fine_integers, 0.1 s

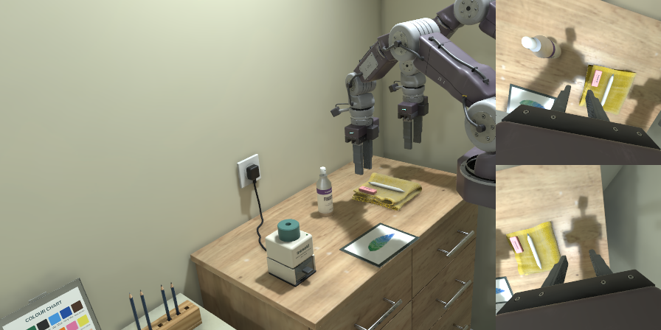R 486 -214 132, 0 0 -100, 4 -100 0, 51. L 503 38 134, 0 0 -100, 4 -100 0, 36. Camera -308 1177 762, 70 -60 -39, -68 -72 -12
48586,-21381,13207,31376,694,68,5058,50336,3777,13396,-31371,-660,-2,3596

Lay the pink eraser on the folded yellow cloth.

done
